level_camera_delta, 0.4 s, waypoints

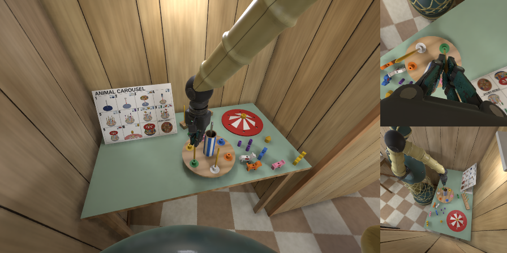R 27 464 420, -1 100 0, -84 -1 55, 6. Base. Head 3 43. Camera 674, 0 68 73, 100 0 0

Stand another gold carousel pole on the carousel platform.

R500511500499500500494 B500500500 E500500
